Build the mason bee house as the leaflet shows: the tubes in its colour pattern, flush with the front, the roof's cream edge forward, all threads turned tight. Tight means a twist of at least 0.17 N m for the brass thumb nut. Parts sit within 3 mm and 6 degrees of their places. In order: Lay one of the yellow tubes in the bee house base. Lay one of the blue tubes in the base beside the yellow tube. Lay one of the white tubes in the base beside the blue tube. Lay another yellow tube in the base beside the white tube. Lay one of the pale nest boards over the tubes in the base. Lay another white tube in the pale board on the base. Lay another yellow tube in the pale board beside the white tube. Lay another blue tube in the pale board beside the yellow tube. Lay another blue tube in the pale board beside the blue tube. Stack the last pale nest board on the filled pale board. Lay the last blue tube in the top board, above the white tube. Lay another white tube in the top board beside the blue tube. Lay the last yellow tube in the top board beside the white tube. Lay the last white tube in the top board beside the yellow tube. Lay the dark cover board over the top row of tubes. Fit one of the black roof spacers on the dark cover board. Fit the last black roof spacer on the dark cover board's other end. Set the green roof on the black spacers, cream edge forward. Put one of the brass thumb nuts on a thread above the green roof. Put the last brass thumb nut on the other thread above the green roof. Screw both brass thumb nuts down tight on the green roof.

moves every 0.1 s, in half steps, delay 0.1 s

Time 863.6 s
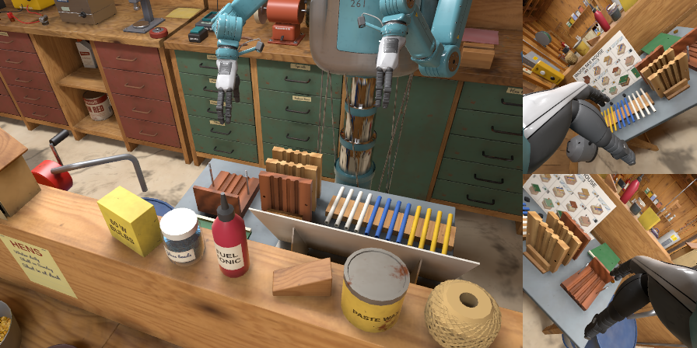C540 R472656502500600500477500403096t515488623i521606624m504606625e468626595 L573640487500600500523500597096t515512623i521394624m504394625e627642531

hold
B502499495
B507498483
B513496468
B519493453
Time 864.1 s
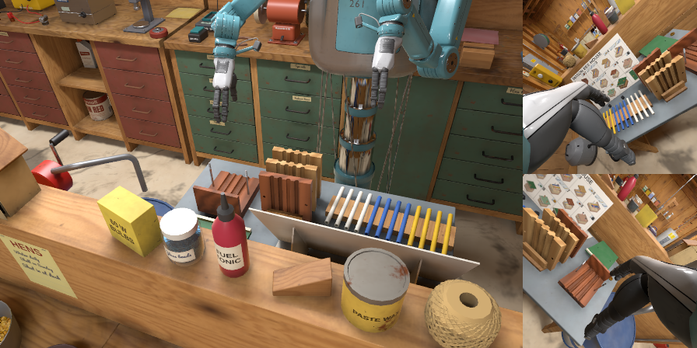C540 R466655506500600500472500404096t515488623i521606624m504606625e467626599 L567640485500600500528500596096t515512623i521394624m504394625e622642526

B524491442
B527491436
B527490434
B526490435
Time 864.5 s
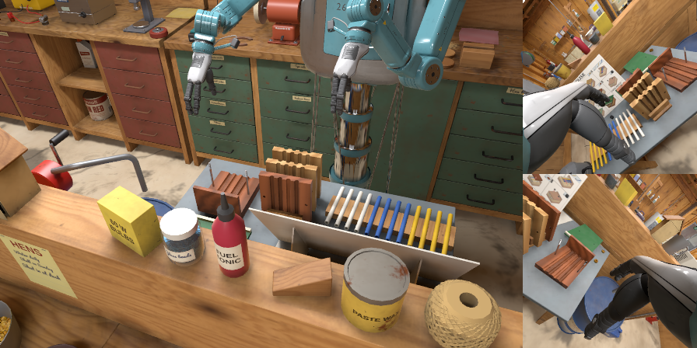C540 R445656520500600500454500411096t515488623i521606624m504606625e464626612 L540640480500600500546500589096t515512623i521394624m504394625e602642511

B524491441
B520493452
B514495465
B507498480
